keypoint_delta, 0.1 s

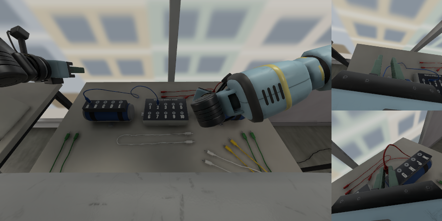R 197 338 330, 42 49 76, 88 0 -48, 11. L -347 256 381, 7 59 81, 100 0 -9, 25. Base. Head 0 54. Camera 1304, 0 81 59, 100 0 0

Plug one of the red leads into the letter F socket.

R500506500510500495490500506 L500501500
